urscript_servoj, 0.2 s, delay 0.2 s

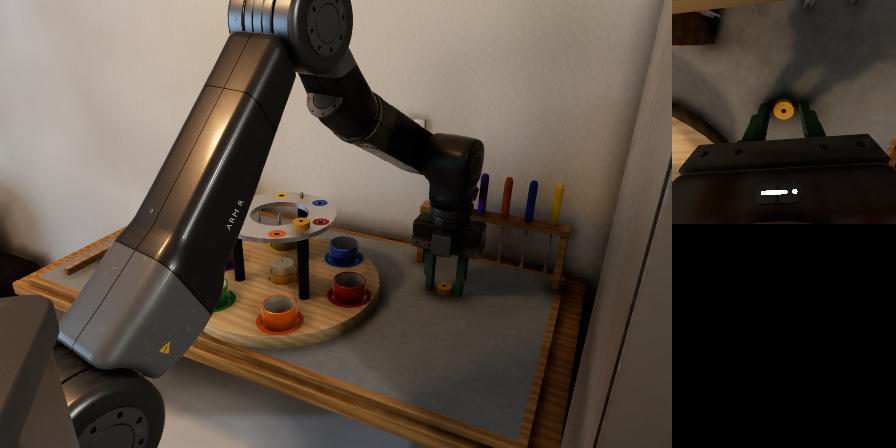R joints 51 52 67 0 61 -10, 385 -508 28, 0 0 -100, -65 -76 0, 40. Torso joints 462. Base. Camera -337 -146 511, 88 -21 -42, -23 -97 -1
servoj([0.8921, 0.8998, 1.1698, -0.0023, 1.0730, -0.1830])
rq_move(163)
set_torso([0.462])
set_base([0.000, 0.000, 0.0000])

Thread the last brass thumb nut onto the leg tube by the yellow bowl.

servoj([0.8902, 0.8933, 1.1714, -0.0024, 1.0784, -0.1940])
rq_move(207)
set_base([0.000, 0.000, -0.0001])
